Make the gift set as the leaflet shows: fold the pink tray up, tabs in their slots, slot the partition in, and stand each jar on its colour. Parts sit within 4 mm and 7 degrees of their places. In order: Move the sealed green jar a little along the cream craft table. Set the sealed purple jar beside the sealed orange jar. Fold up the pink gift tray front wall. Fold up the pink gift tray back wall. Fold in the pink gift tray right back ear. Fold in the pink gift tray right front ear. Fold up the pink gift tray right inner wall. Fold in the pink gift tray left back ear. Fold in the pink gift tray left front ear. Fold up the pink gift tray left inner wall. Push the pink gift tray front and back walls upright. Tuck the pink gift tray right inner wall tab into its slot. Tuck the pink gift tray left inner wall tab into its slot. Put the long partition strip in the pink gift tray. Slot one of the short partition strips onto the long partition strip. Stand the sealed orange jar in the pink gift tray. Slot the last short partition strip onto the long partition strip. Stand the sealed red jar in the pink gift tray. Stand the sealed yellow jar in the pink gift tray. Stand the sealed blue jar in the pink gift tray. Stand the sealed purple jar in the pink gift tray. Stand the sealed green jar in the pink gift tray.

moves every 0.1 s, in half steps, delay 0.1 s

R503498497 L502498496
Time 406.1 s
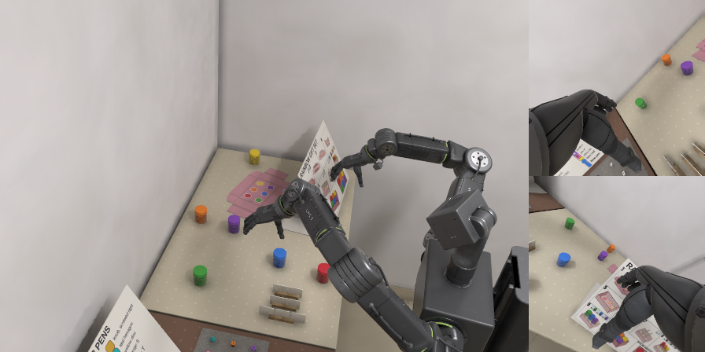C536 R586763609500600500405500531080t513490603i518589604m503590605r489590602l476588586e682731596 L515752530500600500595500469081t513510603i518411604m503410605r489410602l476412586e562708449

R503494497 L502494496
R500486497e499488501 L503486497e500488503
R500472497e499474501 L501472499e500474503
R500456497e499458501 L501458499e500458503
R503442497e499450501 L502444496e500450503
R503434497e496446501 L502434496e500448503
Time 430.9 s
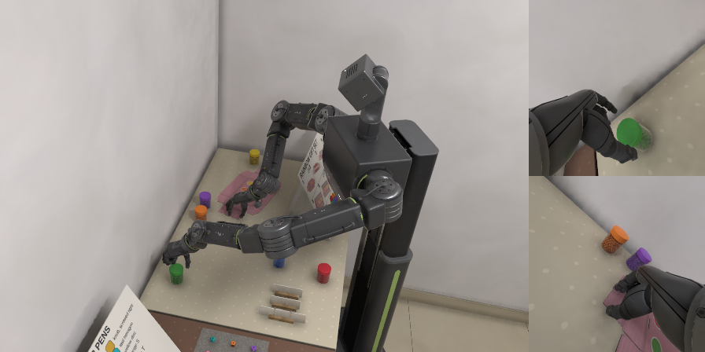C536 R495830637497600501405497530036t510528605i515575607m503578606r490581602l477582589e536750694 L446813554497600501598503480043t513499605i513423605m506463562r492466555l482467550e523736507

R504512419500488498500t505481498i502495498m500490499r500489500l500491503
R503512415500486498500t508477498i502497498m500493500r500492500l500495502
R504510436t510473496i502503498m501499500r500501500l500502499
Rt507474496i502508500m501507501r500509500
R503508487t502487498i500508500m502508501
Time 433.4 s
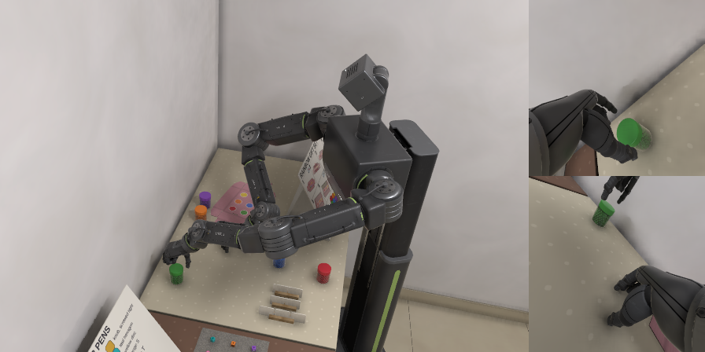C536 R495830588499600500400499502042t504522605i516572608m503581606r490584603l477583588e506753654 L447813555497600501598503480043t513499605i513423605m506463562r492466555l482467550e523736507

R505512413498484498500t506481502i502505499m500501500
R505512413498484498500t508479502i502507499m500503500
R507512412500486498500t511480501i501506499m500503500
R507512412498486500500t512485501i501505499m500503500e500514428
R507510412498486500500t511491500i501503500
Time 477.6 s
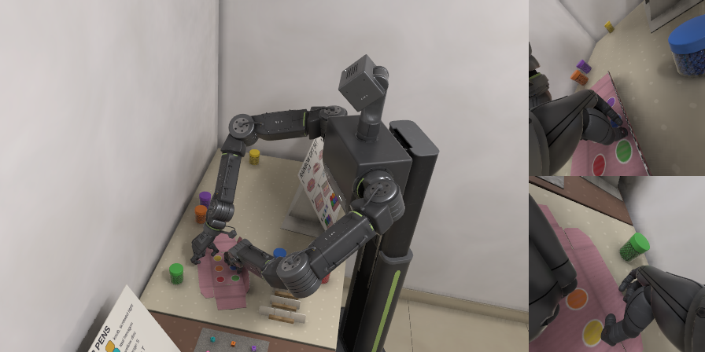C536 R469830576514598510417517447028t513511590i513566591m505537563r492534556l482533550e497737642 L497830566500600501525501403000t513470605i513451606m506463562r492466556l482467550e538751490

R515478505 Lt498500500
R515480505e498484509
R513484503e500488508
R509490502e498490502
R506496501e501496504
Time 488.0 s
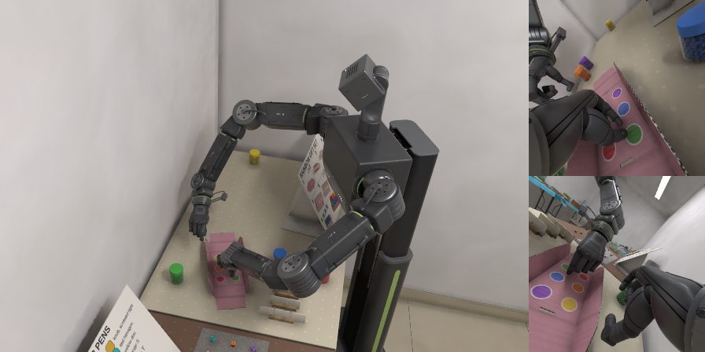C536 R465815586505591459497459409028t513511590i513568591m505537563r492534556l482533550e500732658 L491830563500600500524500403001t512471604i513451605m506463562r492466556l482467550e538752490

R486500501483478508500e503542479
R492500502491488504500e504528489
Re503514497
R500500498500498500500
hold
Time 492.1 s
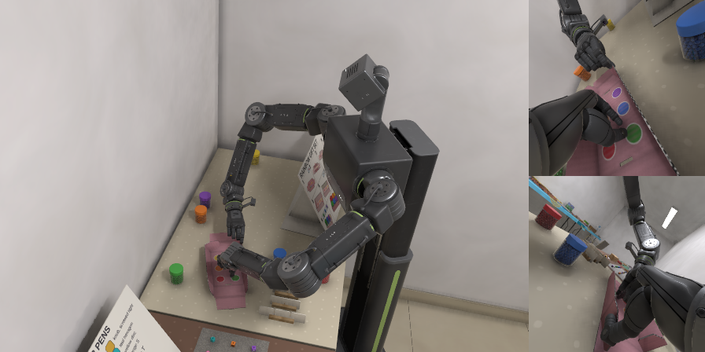C536 R497823592508587451513450414028t513511590i513568591m505537563r492534556l482533550e511742675 L491830562500600500524500403001t513470604i513451605m506463562r492466556l482467550e538752490

R478516446
R497514443t499500500e483518459 Li498495502
R519512447e489514470
R526506459
Lt501498500
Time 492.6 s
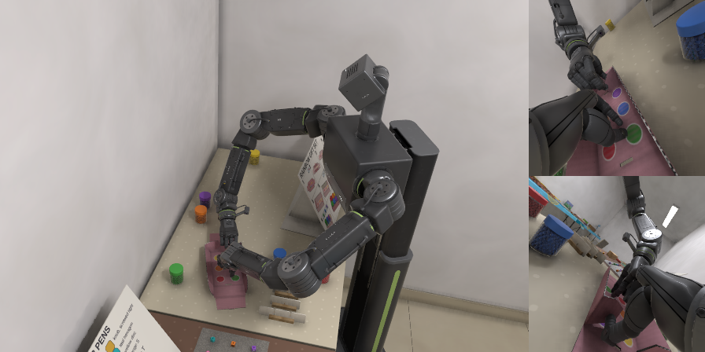C536 R493826581508587451513450414029t513511590i513568591m505537563r492534556l482533550e507745665 L491830563500600500524500403001t513470604i513452605m506463562r492466556l482467550e538752490

R503488495
R489466513
R479446527
R476432538
R475442555508500500500
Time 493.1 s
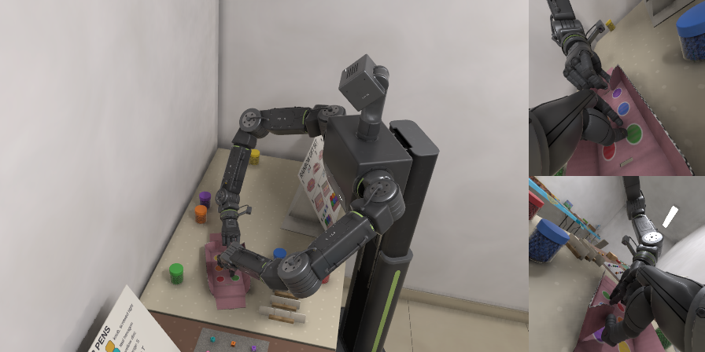C536 R493821581507587451513450414028t512511590i513568591m505537563r492534556l482533550e507740669 L491830563500600501524501403000t513470605i513452606m506463562r492466556l482467550e538752490

R476466575521500501500 Li498493501
R476490592532500505500e510442537
R475504598538500506500e511448532
R475518598540500505500e512464526 Le497504507
R476534592540500503500e507478515
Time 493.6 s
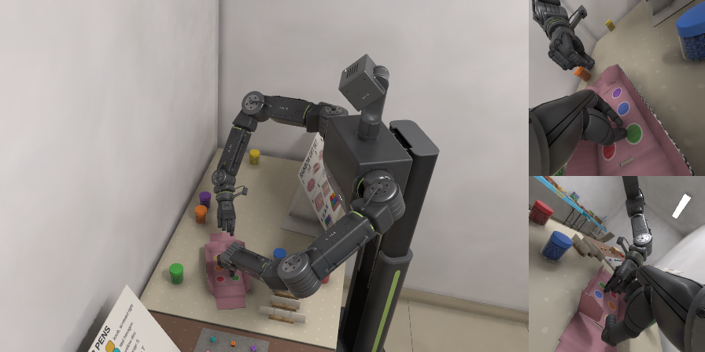C536 R488815598504594466514466407028t512511590i513568591m505537563r492534556l482533550e509728676 L491830562500600500524500403000t513470604i513451605m506463562r492466556l482467550e538752490

R480556574531500503500e505510505 Lt501499500
R486578548523500503500e503542493
R494574526
R498552511 Li498494502
hold
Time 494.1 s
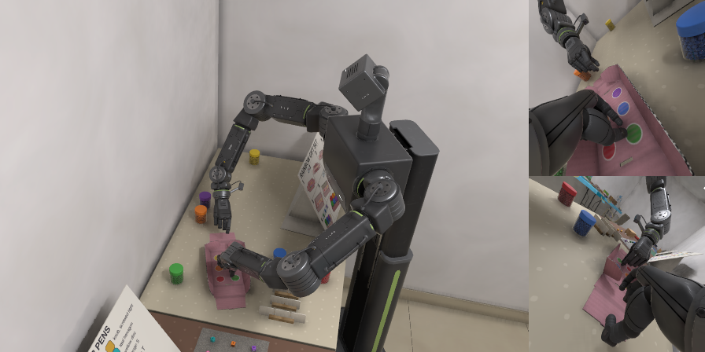C536 R484828611502599484515484402028t512511590i513568591m505537563r492534556l482533550e510734676 L491830562500600500524500403000t513470605i513451605m506463562r492466556l482467550e537752490

R500508500 Lt501499500
L503520497
Li498492501
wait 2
R500510500 Li498492501
R500520500
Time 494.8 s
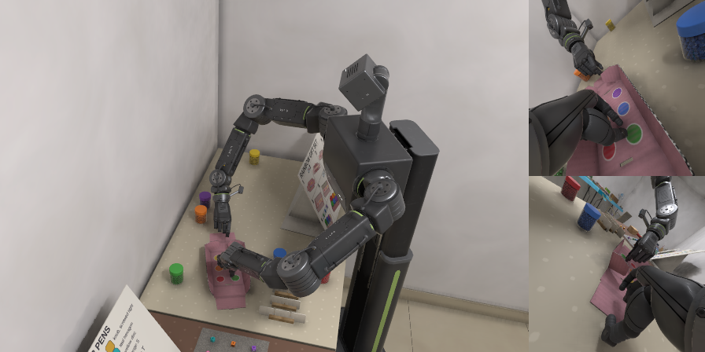C536 R484830611502599484515484402028t512511590i513568591m505537563r492534556l482533550e510734676 L491830563500600500524500403000t513470605i513451605m506463562r492466556l482467550e537752490

R500526500
R498522498 Lt501500500
hold
R500506498
R501506494
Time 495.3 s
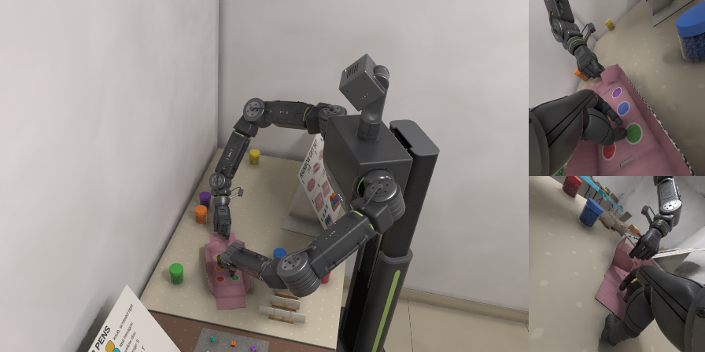C536 R484833611502599484515484402028t513511590i513568591m505537563r492534556l482533550e510737674 L491830562500600500524500403000t513470604i513451605m506463562r492466556l482467550e537752490

R501506487t501500500 Li498493502
R502506483 Lt501500500
R502506481 Li498493502
R503504485 Lt501500500
hold
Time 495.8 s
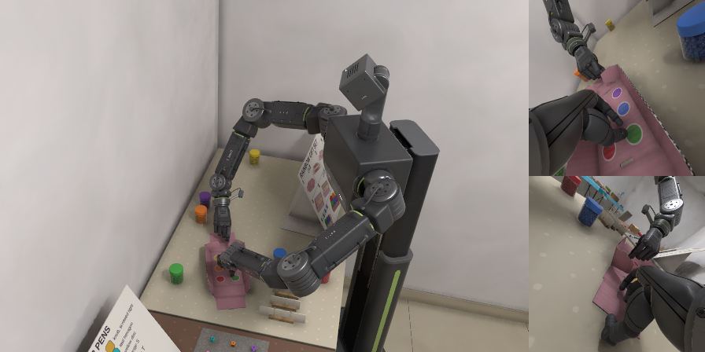C536 R484833609502599485514485402028t513511590i513568591m505537563r492534556l482533550e509737673 L491830563499600500524500403001t513471604i513452605m506463562r492466556l482467550e537752490

R503502495
R503498495 Lt501499500
R503490493 Li498491502
R502482491
R504474489t500501500
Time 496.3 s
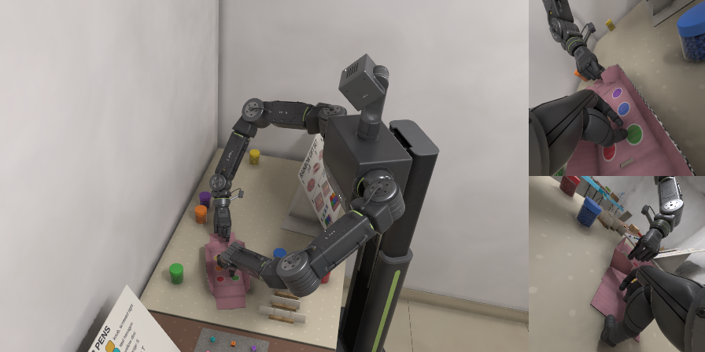C536 R484832609502599485515485402030t513510591i513568591m505537563r492534556l482533550e509737673 L491830563500600500524500403001t513471604i513452605m506463562r492466556l482467550e537752490

R503472487 Lt501498500
R504472481t500503499 Li498490502
R503476479
R503480479t500504498
R504488481t500505498 Lt501498500i498489502
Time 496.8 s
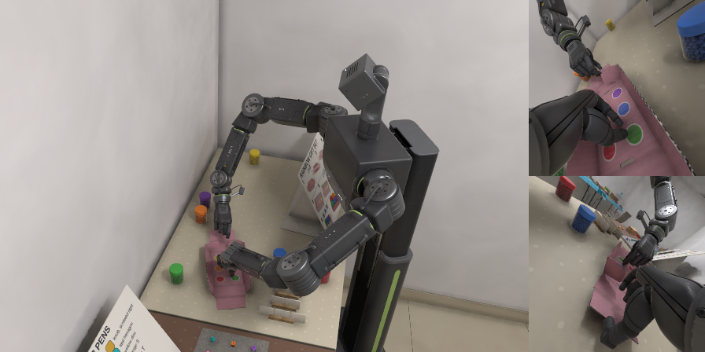C536 R485827607502599485514485402031t513508592i513568591m505537563r492534556l482533550e508733674 L491830563500600500524500403001t513471605i513452605m506463562r492466556l482467550e537752490

hold
R502500489t500504499
Lt501498500
hold
hold
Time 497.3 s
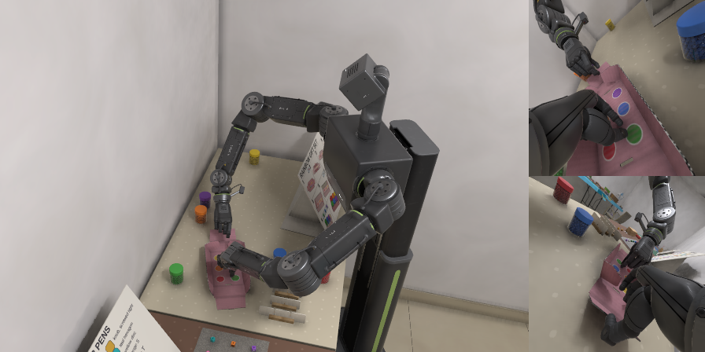C536 R485825605502599485515485402028t513511590i513568591m505537563r492534556l482533550e507731674 L491830563500600500524500403000t513470605i513452605m506463562r492466556l482467550e537752490

Li498489502
hold
R501504496
R499498506
R498494517e512502518 Lt501499499
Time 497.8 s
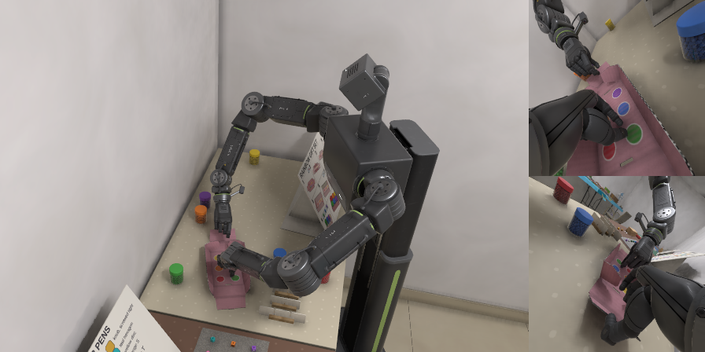C536 R485825605502599485515485402027t513512590i513568591m505537563r492534556l482533550e508731674 L491830563500600500524500403000t513470605i513451606m506463562r492466556l482467550e537752490

R496504530t500501500e515512519
R495522534e518522518 Li498489501
R496538530t500499500
R498544519t500498501 Lt500501501
R499540506 Lt499501501
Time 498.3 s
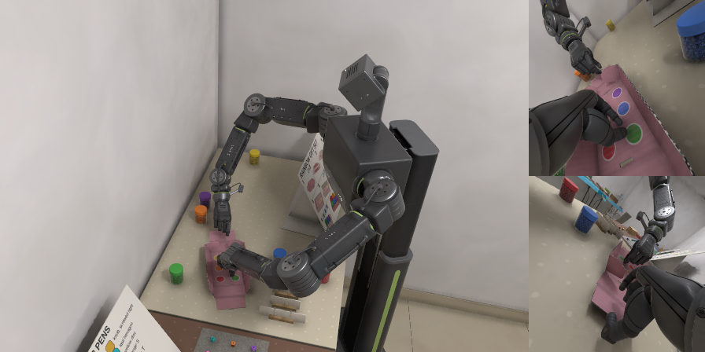C536 R484829611502599484515484402027t513513590i513568591m505537563r492534556l482533550e510735676 L491830562500600501524501403000t513469604i513451605m506463562r492466556l482467550e538752490

R500532498 Lt499502501
R502520489t500499500 Li498490503
R503508485 Lt499504501
R504502481
R503498477
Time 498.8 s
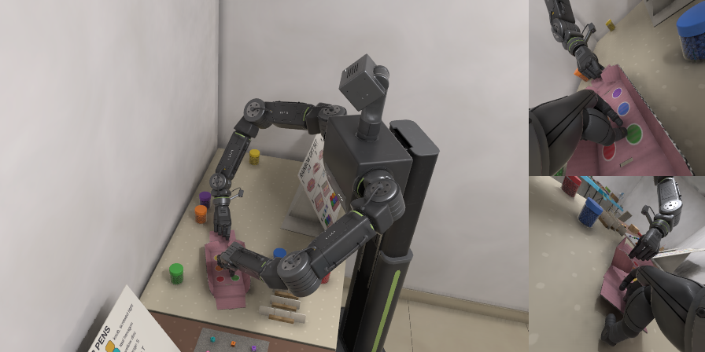C536 R485833610502599485515484402028t513511591i513568591m505537563r492534556l482533550e510738674 L491830563499600501524501403000t513469604i513452605m506463562r492466556l482467550e537752490

R504486472 Lt499503501
R505472468
R504462464 Lt498503501i497487502
R505458460 Lt498504501
R506454454
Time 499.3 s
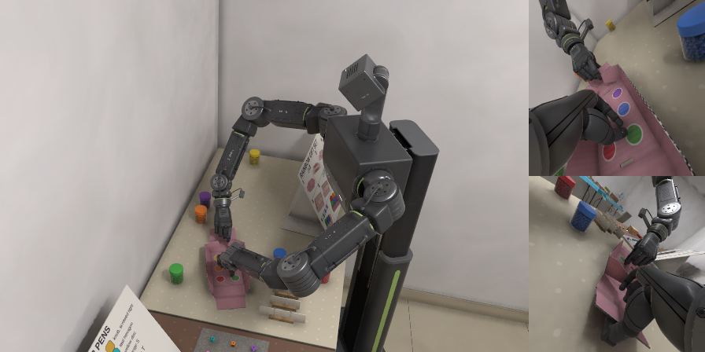C536 R485829604502599484515484402029t513511591i513568591m505537563r492534556l482533550e508736673 L491830563500600501524501403000t513469604i513452605m506463562r492466556l482467550e538752490

R509452447496500499500
R509452441491498498500 Lt498505501i498487502
R508456437485500497500
R509464432479500497500 Li497486502
R510472428472500496500
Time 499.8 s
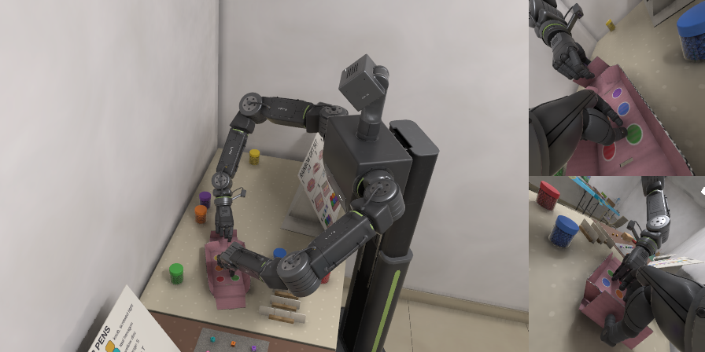C536 R487819592503598479515479403029t513510591i513568591m505537563r492534556l482533550e505730671 L491830563500600501524501403000t513469604i513452605m506463562r492466556l482467550e537752490

R510484426468500495500 Lt497506501
R510494428468500495500
R507500449477500497500
R504498474t500501499 Lt497507501
R501476496504500501500
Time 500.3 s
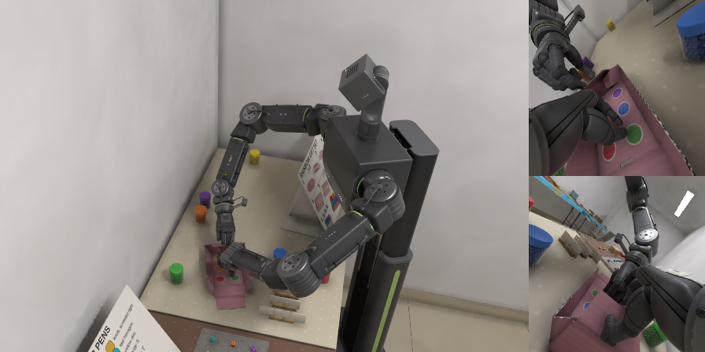C536 R489816578506592461514461409029t513511591i513568591m505537563r492534556l482533550e506739668 L491830563500600501524501403000t513469604i513452605m506463562r492466556l482467550e538752490

R499454506517500502500 Li497486502
R497442513528500504500 Li497485502
R496446519531500503500
R496462517525500503500t500499500
R497478513517500502500
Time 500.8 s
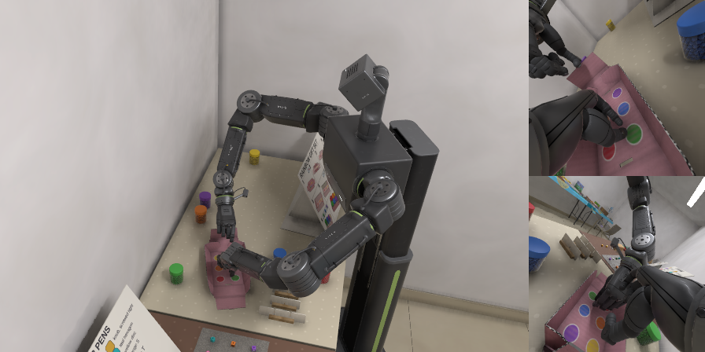C536 R489807580504597474515474405027t513512590i513568591m505537563r492534556l482533550e503727667 L491830563500600501524501403000t513469604i513451605m506463562r492466556l482467550e538752490

Lt496508502
hold
hold
hold
R490506537 Li497486503
R482512574 Lt496509502
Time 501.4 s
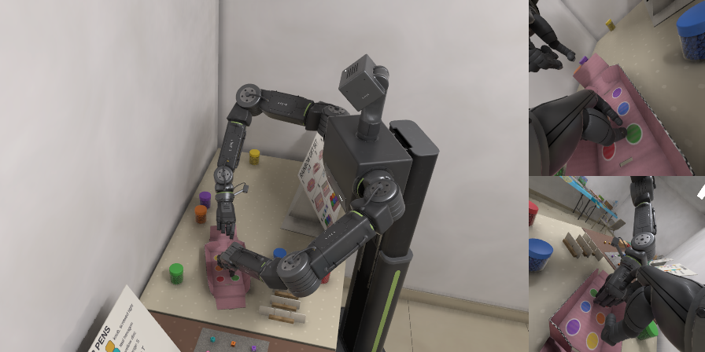C536 R489805582503598479515479403028t513511590i513568591m505537563r492534556l482533550e502719666 L491830563500600500524501403000t513469604i513451605m506463562r492466556l482467550e537752490

R474518604
R472520611e544526566
R470520611e550534567 Lt498507501
R471524609
R475540600 Lt499506501i497484501
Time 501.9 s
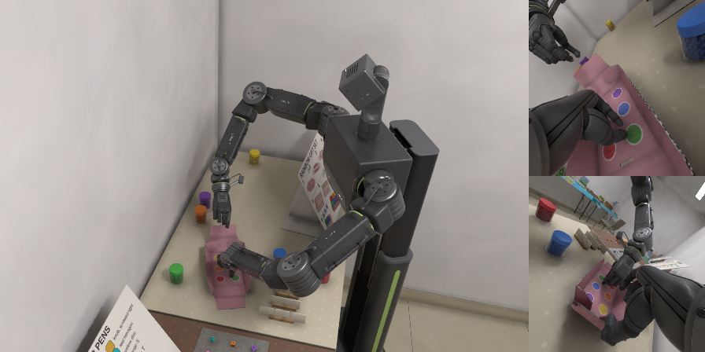C536 R484808600503598479515479403028t513511590i513568591m505537563r492534556l482533550e509723678 L491830563500600501524501403001t511471605i513452606m506463562r492466556l482467550e538752490

R479560581
R486584546
R493596514 Lt500506501
R503588477
R507566451 Lt500505501i498488502
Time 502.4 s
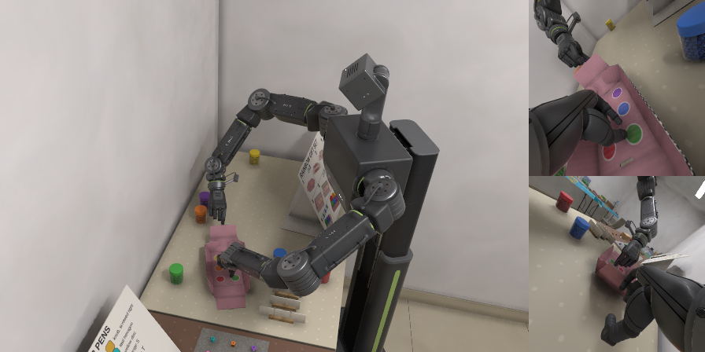C536 R480821615503598479515478404028t513511590i513568591m505537563r492534556l482533550e513733681 L491830563500600500524500403003t511471605i513449606m506463562r492466556l482467550e537751490

R511534432
R512510424 Li498489502
R510494426 Lt501504501
R508492435 Li498489502
R507494457 Lt501503501
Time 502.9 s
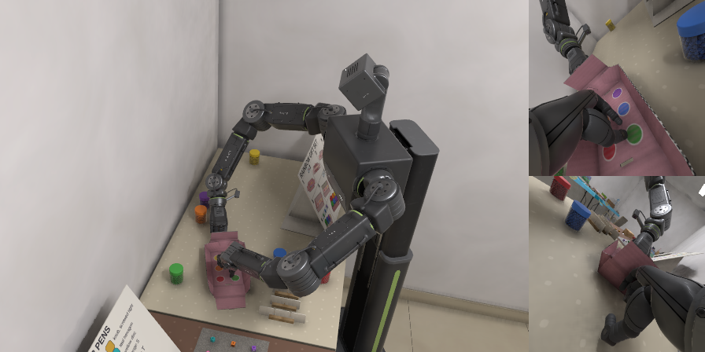C536 R482829603503598479515479403028t513511590i513568591m505537563r492534556l482533550e509739672 L491830563499600500524501403003t511472605i513449606m506463562r492466556l482467550e537752490

R504494481 Li498490502
R499480504i499502500 Lt502503501
R496462519 Lt502502500
R495442524 Li498490501
R496428519
